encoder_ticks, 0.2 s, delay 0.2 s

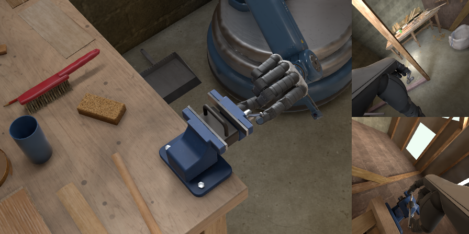R joints 1 16 -1 53 -114 -90 99, 512 -697 772, -4 -100 4, 48 2 88, 44, tips -7 27 171, 37 121 180, 9 62 105, -14 57 93, -30 55 85. L joints 4 -7 -46 124 -28 -102 32, 502 -93 944, 0 0 -100, -100 0 0, 136, tips 21 16 175, 30 -148 177, 6 -149 178, -18 -150 173, -40 -147 146. Torso joints 492. Camera 951 -1136 1654, -51 30 -81, 64 76 -12
2061,2227,2037,2647,750,1025,3176,44,-7,27,171,37,121,180,9,62,105,-14,57,93,-30,55,85,2094,1971,1528,3455,1730,890,2417,136,21,16,175,30,-148,177,6,-149,178,-18,-150,173,-40,-147,146,492

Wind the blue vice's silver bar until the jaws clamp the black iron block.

2115,2222,2040,2548,742,943,3289,84,21,-1,173,1,145,170,9,62,106,-14,57,93,-30,55,85,2095,1970,1528,3455,1730,889,2417,136,21,15,175,30,-148,177,6,-149,178,-18,-150,173,-40,-147,146,492
